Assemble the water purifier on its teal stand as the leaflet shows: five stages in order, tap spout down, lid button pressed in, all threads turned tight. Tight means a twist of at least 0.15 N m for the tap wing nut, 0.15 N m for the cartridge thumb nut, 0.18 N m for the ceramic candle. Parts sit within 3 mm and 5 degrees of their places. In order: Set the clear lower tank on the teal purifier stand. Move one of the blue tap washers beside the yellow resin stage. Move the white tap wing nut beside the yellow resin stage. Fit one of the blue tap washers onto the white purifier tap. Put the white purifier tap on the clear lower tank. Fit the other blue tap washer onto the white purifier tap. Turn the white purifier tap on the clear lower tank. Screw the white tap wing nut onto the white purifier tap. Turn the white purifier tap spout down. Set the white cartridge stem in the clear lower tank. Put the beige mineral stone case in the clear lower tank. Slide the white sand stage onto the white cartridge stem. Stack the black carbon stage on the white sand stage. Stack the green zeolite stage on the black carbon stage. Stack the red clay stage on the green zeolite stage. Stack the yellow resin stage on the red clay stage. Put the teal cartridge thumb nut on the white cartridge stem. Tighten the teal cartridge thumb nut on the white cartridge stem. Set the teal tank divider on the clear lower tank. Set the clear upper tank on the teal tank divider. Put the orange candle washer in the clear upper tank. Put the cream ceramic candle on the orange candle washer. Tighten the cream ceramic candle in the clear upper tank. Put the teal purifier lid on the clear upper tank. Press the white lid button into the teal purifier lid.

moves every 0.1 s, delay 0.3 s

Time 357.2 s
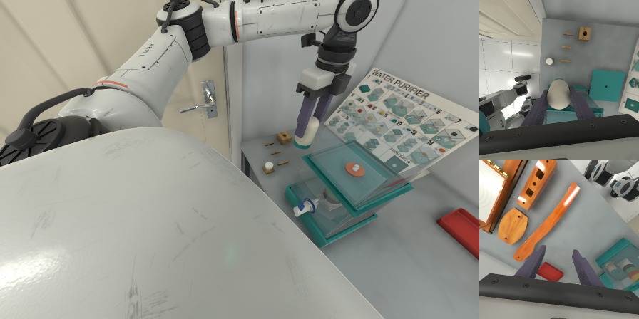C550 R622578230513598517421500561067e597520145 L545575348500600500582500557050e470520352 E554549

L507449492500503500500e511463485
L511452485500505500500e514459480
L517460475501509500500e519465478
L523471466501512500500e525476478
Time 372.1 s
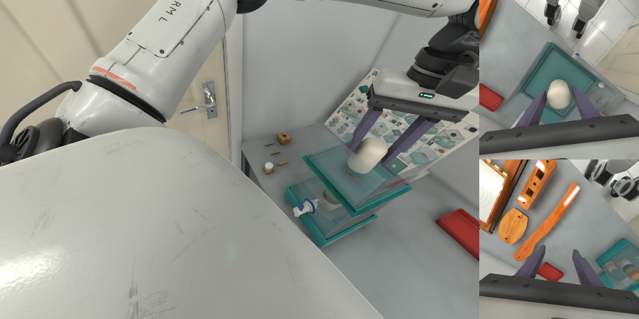C550 R622578230513598517421500562067e597520145 L570571318499600500408499538063e497497333 E554549

hold
L500500500500500500496
hold
L500500500500500500496
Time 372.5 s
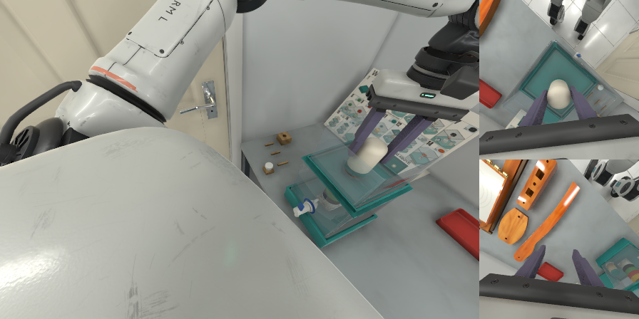C550 R622578230513598517421500561067e597520145 L570571318499600500406499533055e497497333 E554549

hold
L500500500500502500496
L500501499500507500500
L500501499500514500500e500500500
L500501499500526500500
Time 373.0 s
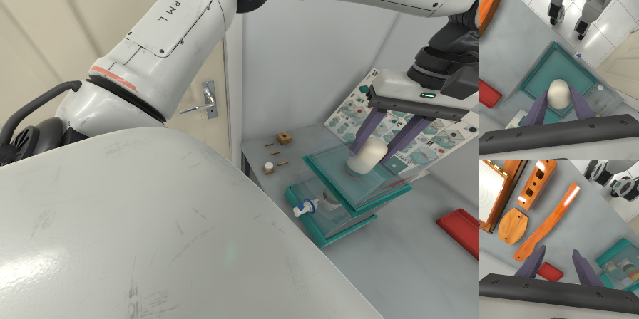C550 R622578230513598517421500562067e597520145 L570571318499600500406499533051e497497333 E554549

L500501499500537500500
L500501500500547500500e500508505
L500501500499554500500
L500501500499557500500e500509505
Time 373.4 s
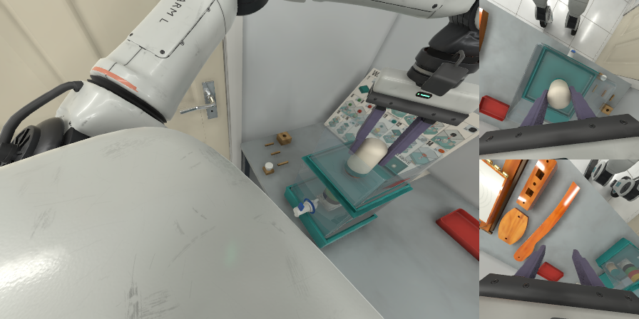C550 R622578230513598517421500562067e597520145 L570571318500600501420499560051e497498334 E554549

L500501500499558500500
L500501500500558500500
L500501500500558500505e500508504
L500501500499558500500
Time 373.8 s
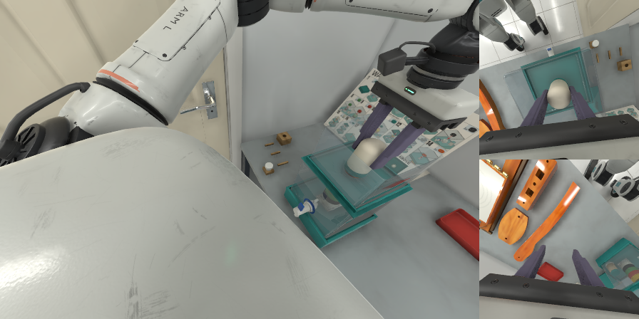C550 R622578230513598517421500562067e597520145 L570572318500600501488499599051e497501336 E554549

L500501500499558500500e500507503
L500501500499558500500
L500501500500558500500
L500501500500558500500e502507502
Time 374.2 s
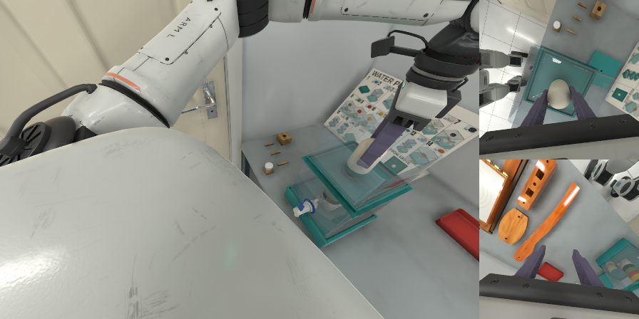C550 R622578230513598517421500562067e597520145 L570572318500600501561499579051e497506338 E554549

L500501500500558500500
L500501500500558501500
L500501500500558501500e502506501
L500501500499558500500
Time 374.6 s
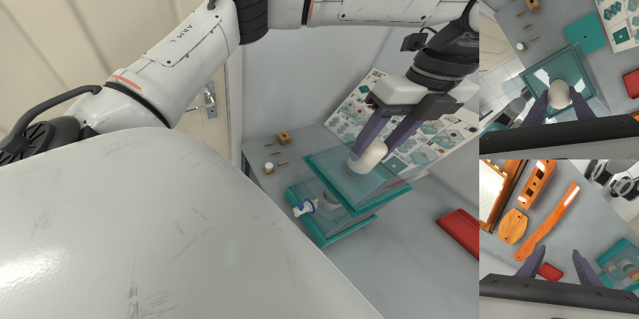C550 R622578230513598517421500562067e597520145 L570572317501600500600499493051e498509339 E554549

L500501500499557500500
L500501500500551500500e502504500
L500501500500543500500
L500501500500532500500
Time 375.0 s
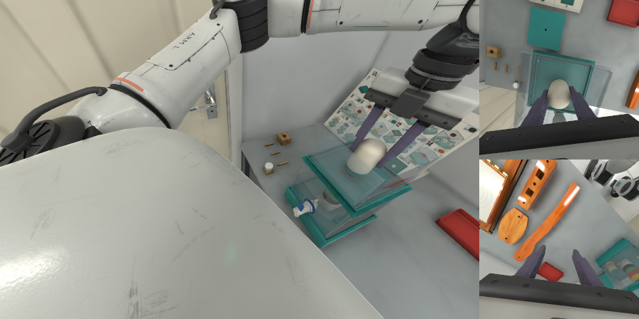C550 R622578230513598517421500561067e597520145 L570572317500600500567500425051e498512340 E554549

L500501500500521500500
L500501500500511500500
hold
hold
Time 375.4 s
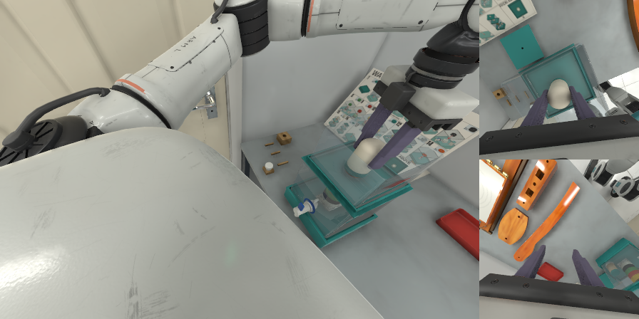C550 R622578230513598517421500562067e597520145 L570572317500600500504500400051e499514340 E554549

L500501500500500501512
hold
hold
hold
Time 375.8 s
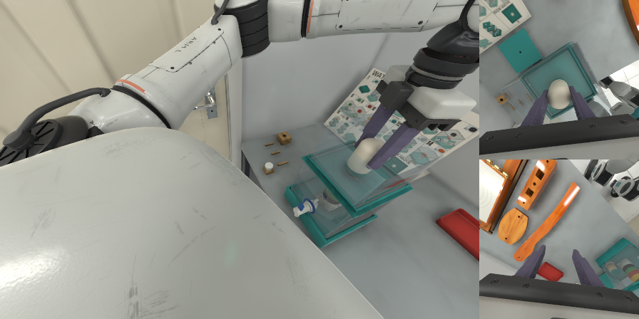C550 R622578230513598517421500562067e597520145 L570572318500600500498500400051e499514340 E554549

L500500500500499499500
L500499500500493499500
L500499500500484500500
L500499500500473500500e499494499
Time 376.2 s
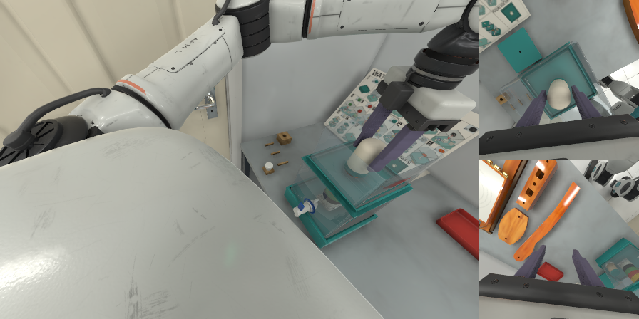C550 R622578230513598517421500561067e597520145 L570572317499600500498500400063e499514340 E554549

L500499500500462500500
L500499500500452500500
L500500500500446500500e498494499
L500500500500443500500
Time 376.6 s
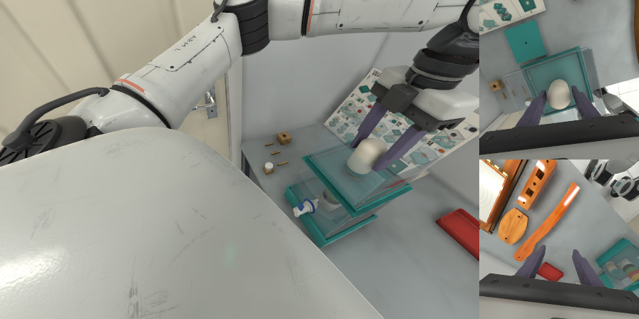C550 R622578230513598517421500561067e597520145 L570572317500600500529500404063e498514340 E554549

L500500500500443500500e499492498
L500500500500443500500
L500500500501442500500
L500500500500442500500e500492497
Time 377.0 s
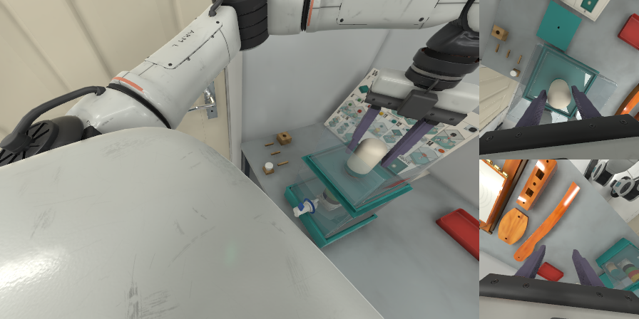C550 R622578230513598517421500561067e597520145 L570572317500600500590500456063e498511340 E554549

L500500500500443500500
L500500500500443500500e500490496
L500500500500442500500
L500500500500442500500
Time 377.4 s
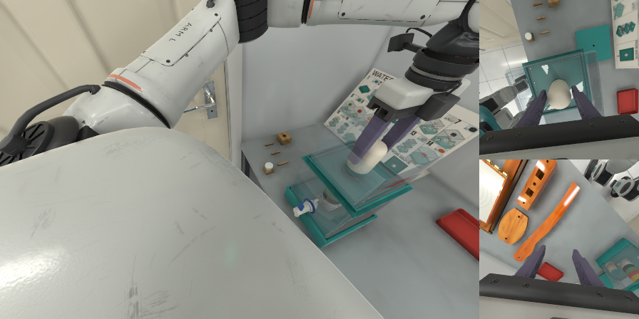C550 R622578230513598517421500562067e597520145 L570572318501600500592499540063e497508339 E554549

L500500500500442501500e501493496
L500500500500443501500
L500499500500443500500e499489495
L500500500500442500500
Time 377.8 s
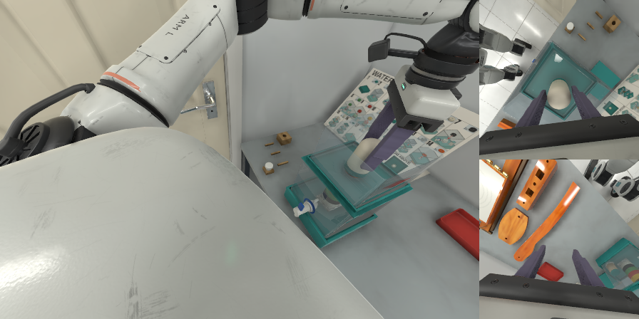C550 R622578230513598517421500562067e597520145 L570572318500600500528500596063e497505338 E554549

L500500500500443500500
L500500500500449500500e499491495
L500500500501457500500
L500500499500469500500
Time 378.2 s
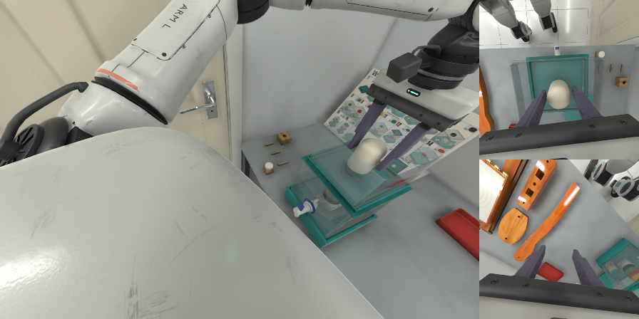C550 R622578230513598517421500562067e597520145 L570572318499600500444500583063e497500335 E554549

L500500500500480500496
L500500501500489500500
hold
L500500500500500500496
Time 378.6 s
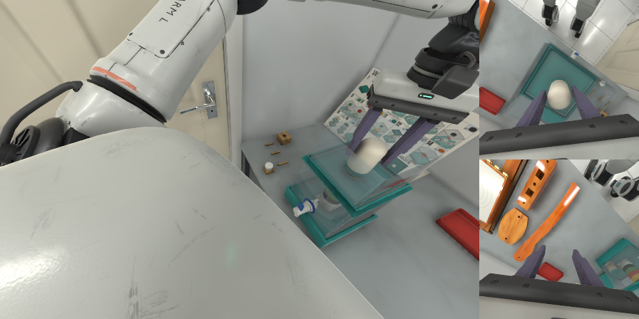C550 R622578230513598517421500562067e597520145 L570572317499600500408499539063e497497334 E554549

hold
L500500500500501500496
hold
L500500500500500500496
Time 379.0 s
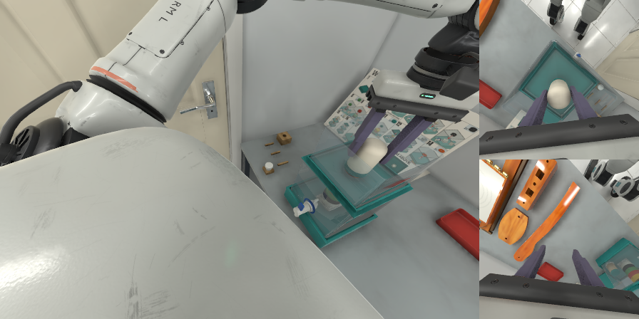C550 R622578230513598517421500562067e597520145 L570572318499600500406499533055e497497333 E554549

hold
L500500500500500500496
L500500500500501500500
L500500499500507500500
L500501499500514500500
L500501499500526500500e500502502
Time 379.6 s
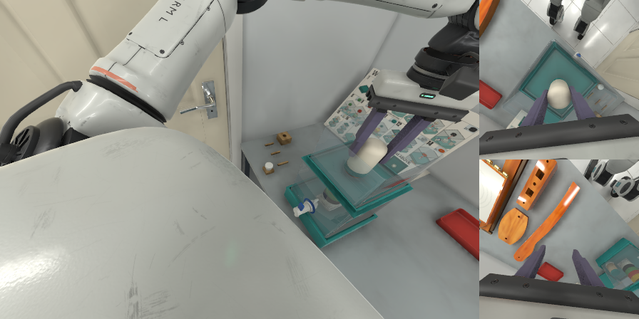C550 R622578230513598517421500561067e597520145 L570572318499600500406499534051e497497333 E554549

L500501500500537500500
L500501500499547500500
L500501500499554500500e500509505
L500501500499557500500
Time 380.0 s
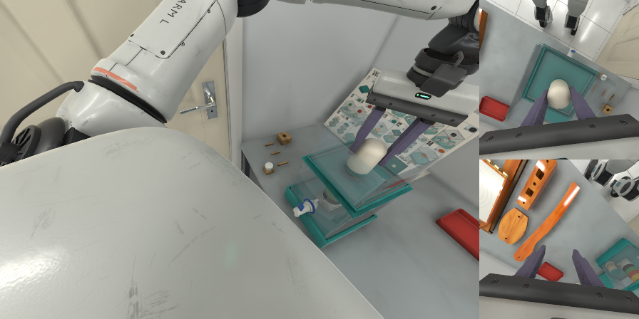C550 R622578230513598517421500561067e597521145 L570572318499600501420499560051e497498334 E554549

L500501500500558500500e500509504
L500501500500558500500
L500501500499558500505e500508504
L500501500499558500500
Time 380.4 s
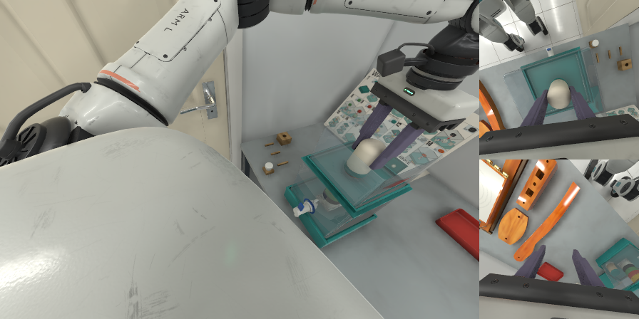C550 R622578230513598517421500562067e597520145 L570572318500600501489499599051e497502336 E554549

L500501500499558500500
L500501500499558500500e500508503
L500501500499558500500
L500501500500558500500
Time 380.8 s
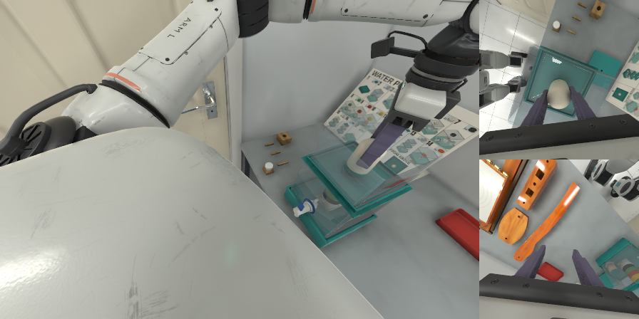C550 R622578230513598517421500562067e597520145 L570572318500600501570500572051e498506338 E554549

L500501500500558500500e501506502
L500501500500558500500
L500501500500558500500
L500501500500558501500e501506501
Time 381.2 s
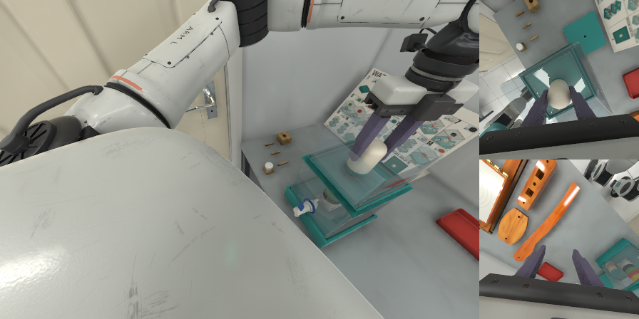C550 R622578230513598517421500561067e597520145 L570572317500600500600500492051e498510339 E554549

L500501500500556501500
L500501500500551500500
L500501500500544500500e502503500
L500501500500532500500
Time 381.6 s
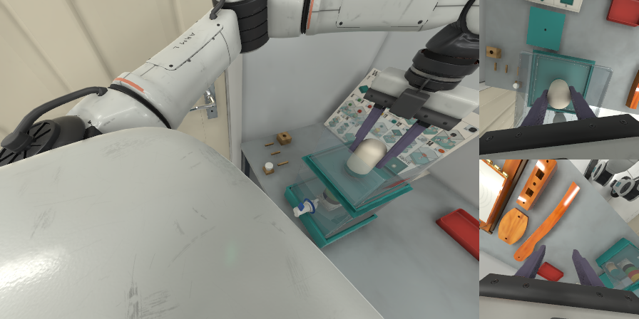C550 R622578230513598517421500561067e597520145 L570572317500600500558500418051e498512340 E554549

L501501500500521500500
L501501500500511500500
hold
hold
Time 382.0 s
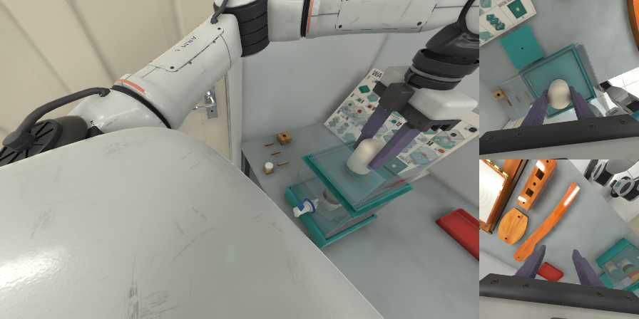C550 R622578230513598517421500561067e597520145 L570572318500600500503500400051e498514340 E554549

L500501500500500500512
hold
hold
hold
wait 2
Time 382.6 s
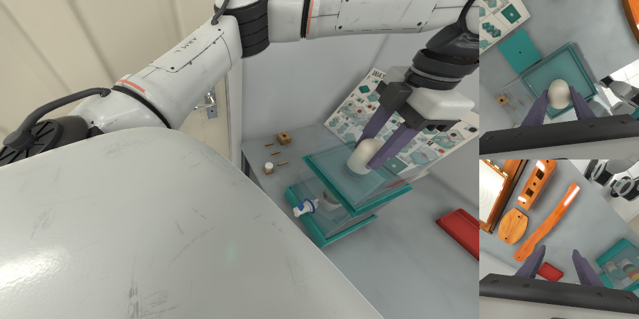C550 R622578230513598517421500562067e597520145 L570572318500600500497500400051e499514340 E554549

L500499500500498500500
L500499500500492500500
L500499500500485500500
L500500500500474500500e500495499
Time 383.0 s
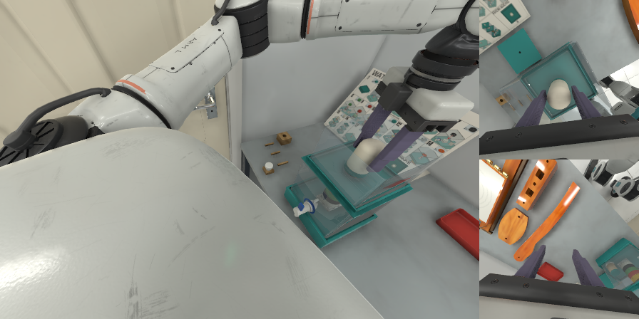C550 R622578230513598517421500562067e597520145 L570572317500600500497500400063e499514340 E554549

L500500500500462500500
L500499500500452500500
L500500500500446500500e499493498
L500500501500443500500
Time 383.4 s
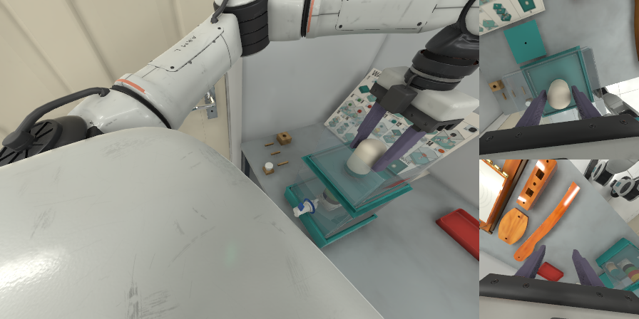C550 R622578230513598517421500561067e597520145 L570572318500600500528500404063e498514340 E554549

L500499500500442500500
L500499500500442500500e499492498
L500500500500443500500
L500500500501443500500
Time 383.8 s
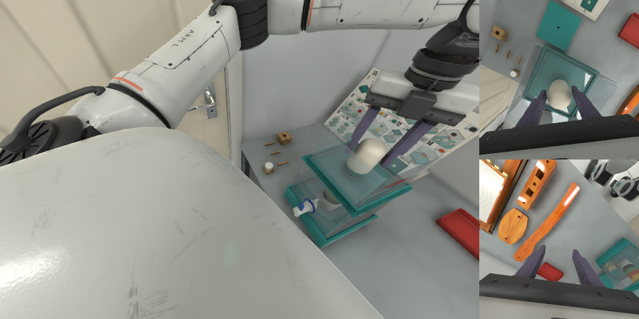C550 R622578230513598517421500562067e597520145 L570572318500600500589500455063e498511340 E554549

L500501500500442501500e500492497
L500500500500442500500
L500500500501442500500e499490496
L500500499500442500500
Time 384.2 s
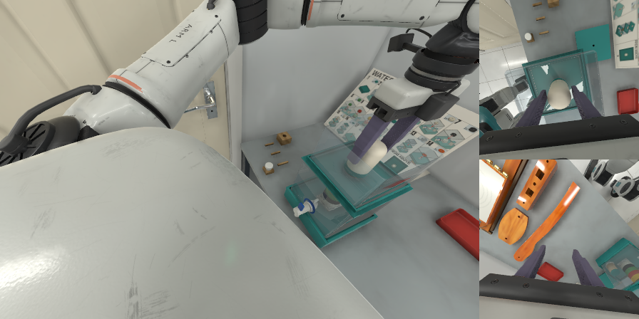C550 R622578230513598517421500562067e597520145 L570572318501600500596499529063e497509339 E554549

L500499500500443500500
L500500500500443500500e500491496
L500500500500442500500
L500500500500442500500e500490495
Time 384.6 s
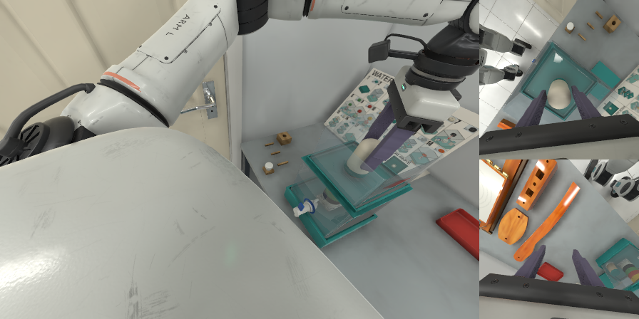C550 R622578230513598517421500561067e597520145 L570572318500600501538499592063e497505337 E554549

L500500500500442500500
L500500500500443500500e499490494
L500500500500444500500
L500499500500449500500
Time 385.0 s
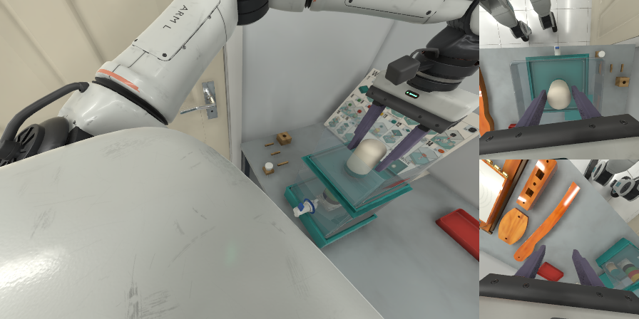C550 R622578230513598517421500562067e597520145 L570572318500600501444499583063e497501336 E554549

L500500500500457500500e499491495
L500500500500468500500
L500500500500479500496
L500500500500490500500
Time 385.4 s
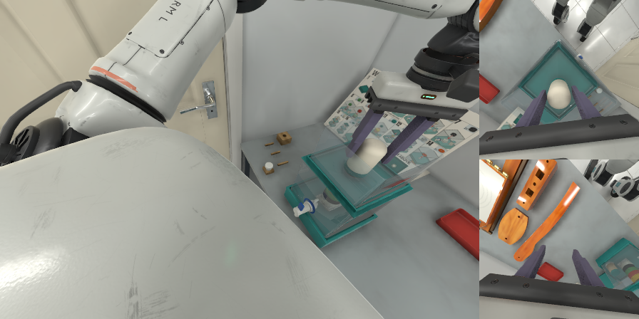C550 R622578230513598517421500562067e597520145 L570572317499600500402499518063e497497333 E554549

L500500500500497500500
L500500500
hold
hold
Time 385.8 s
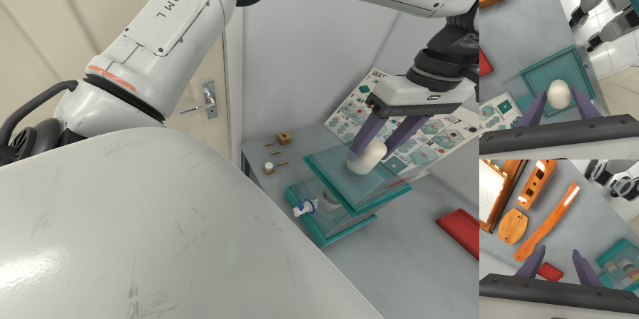C550 R622578230513598517421500561067e597520145 L570572317499600500400499491063e497495332 E554549

hold
L500500500500500500496
hold
L500500500500500500496
hold
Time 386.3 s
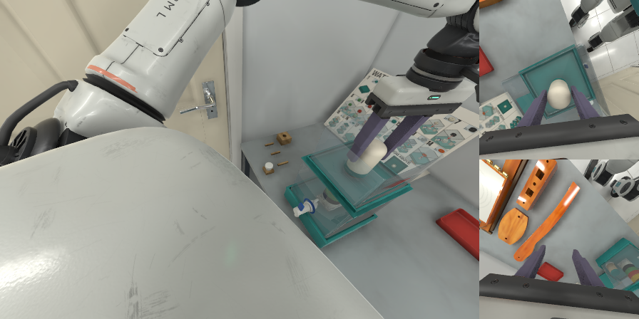C550 R622578230513598517421500561067e597520145 L570572317499600500400499491059e497495332 E554549

L500500500500500500496
hold
L500500500500500500496
L500500500500501500500
L500501500500506500500
L500501500500514500500
L500501500500525500500
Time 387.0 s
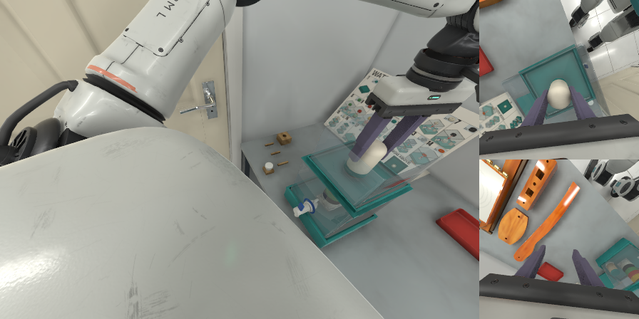C550 R622578230513598517421500562067e597520145 L570572317499600500400499490051e497495332 E554549

L500501500500536500505e500505503
L500501500500546500500
L500501500500552500500
L500501500499555500500e500508505
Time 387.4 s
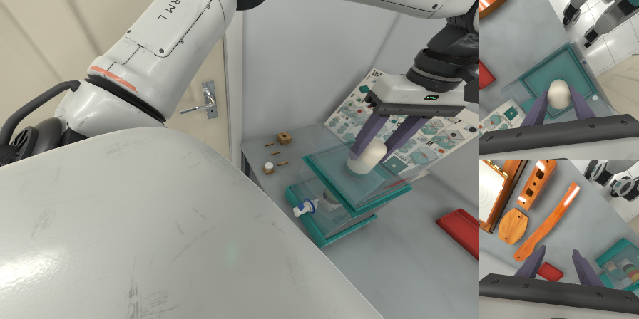C550 R622578230513598517421500562067e597520145 L570572317499600500401499512051e497496333 E554549

L500501500499556500500
L500501500500557500500
L500501500500557500500e501510505
L500501500499556500500
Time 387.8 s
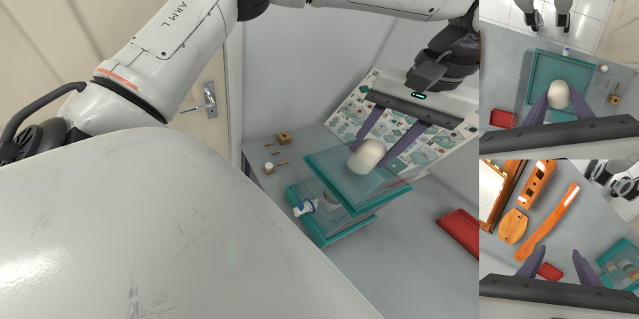C550 R622578230513598517421500562067e597520145 L570572317500600500436499577051e497500335 E554549

L500501500499556500500e501508503
L500501500499557500500
L500501500499557500500
L500501500499556500500e501507503
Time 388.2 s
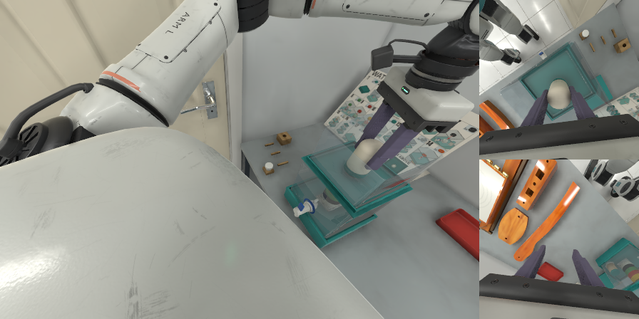C550 R622578230513598517421500561067e597520145 L570572318500600501516499599051e497504337 E554549

L500501500500556500500
L500501499500557500500
L500501499500556500500e503506501
L500501499500554500500
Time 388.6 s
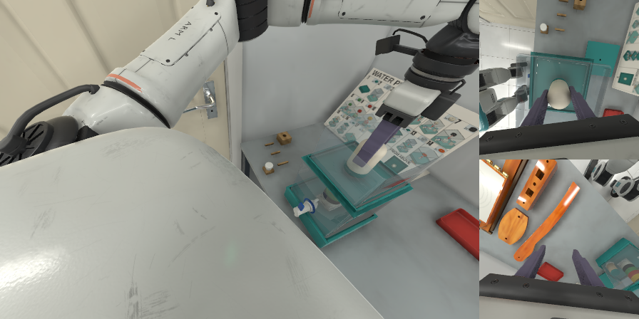C550 R622578230513598517421500562067e597520145 L570572318500600500585499552050e497507339 E554549

L500501499500550501500
L500501500500543501500e502504500
L500501500500536500500
L500501500500532500500
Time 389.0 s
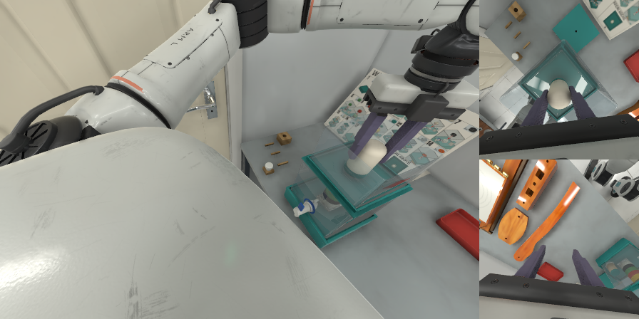C550 R622578230513598517421500561067e597520145 L570572318501600500596500471050e498511340 E554549

L500501500500531500500
L500501499499526500505e501501500
L500501499499520500500
L501501499500512500500
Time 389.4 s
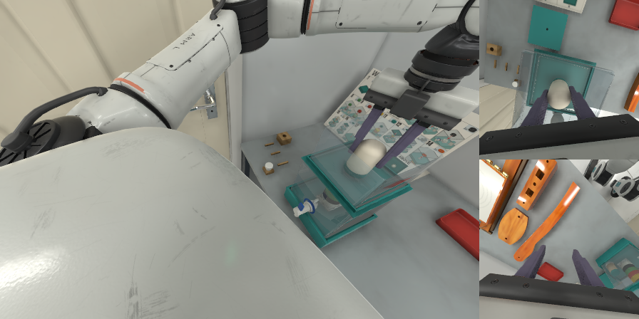C550 R622578230513598517421500561067e597520145 L570572318500600500565500424051e498513340 E554549

hold
hold
hold
hold
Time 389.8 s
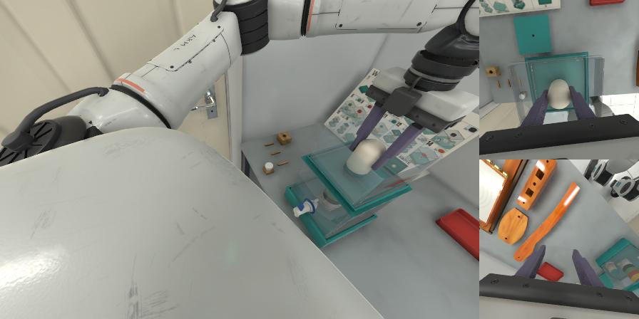C550 R622578230513598517421500562067e597520145 L570573318500600500541500409051e498513340 E554549

L500500499
L500499498
hold
hold
L500499498500501500514
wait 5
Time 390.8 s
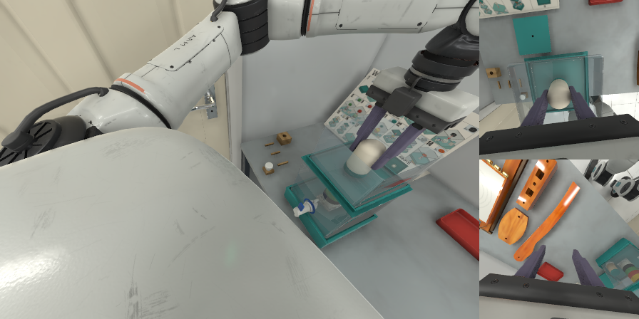C550 R622578230513598517421500562067e597520145 L570572317500600500540500408050e498513340 E554549

R504504498 L500494501
R511511493500499500500 L500483502
R519519488500498500500 L500469501500499500500
R526525484500498500500 L500457500
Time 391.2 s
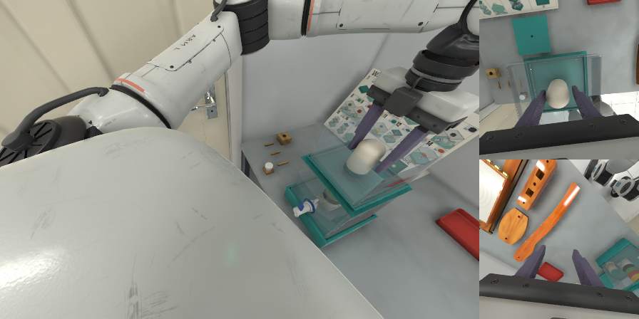C550 R622578230513598517421500561067e597520145 L570572317500600500540500408064e498513340 E554549

R530528483500498500500 L500457500e503479489
R530530482500498500500 L500465500e502481490
R531530482500498499500 L500477501
R531530482500498499500 L500490500
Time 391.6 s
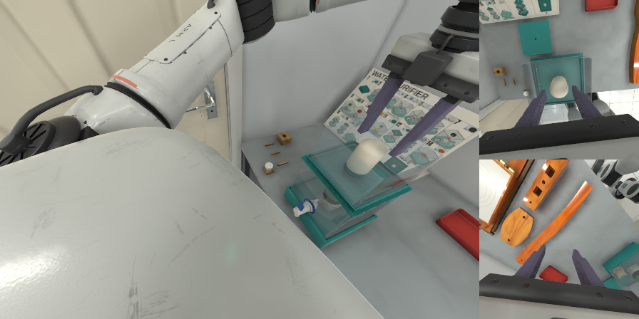C550 R631587224512598517419499559067e596524143 L570557317500600500540500408064e499508338 E554549

R530530482500498499500
R530529482500498499500
R527526484500498499500
R522521487500498500500
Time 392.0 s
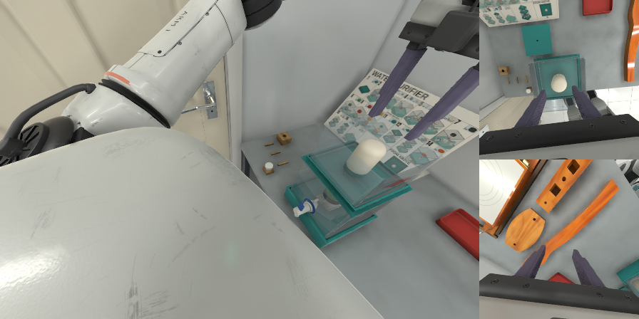C550 R645601216511598518418499557067e596528142 L569549317500600500540500408064e499503335 E554549

R514514491 L500500501
R507506497500500499500
hold
hold
